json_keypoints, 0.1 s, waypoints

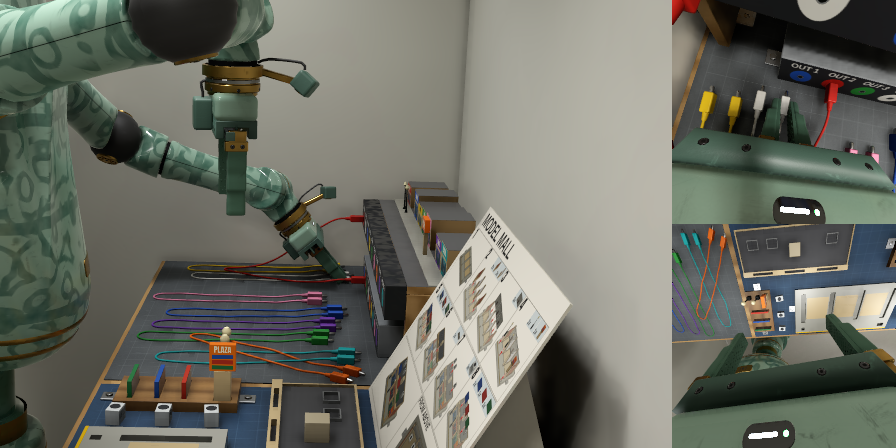R 325 -177 299, 0 0 -100, 0 -100 0, 110. L 581 446 16, 64 -9 -76, -15 -99 -1, 11. Base. Camera 222 -1349 539, 19 96 -23, 98 -18 3
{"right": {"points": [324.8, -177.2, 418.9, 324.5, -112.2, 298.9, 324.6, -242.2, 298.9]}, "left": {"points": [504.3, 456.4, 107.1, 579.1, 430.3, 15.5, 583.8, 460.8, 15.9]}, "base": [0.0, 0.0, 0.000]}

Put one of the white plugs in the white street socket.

{"right": {"points": [324.6, -176.7, 418.9, 324.4, -111.7, 299.0, 324.4, -241.7, 298.9]}, "left": {"points": [503.8, 455.8, 106.6, 579.4, 436.0, 15.0, 582.3, 455.8, 15.3]}, "base": [0.0, 0.0, -0.001]}
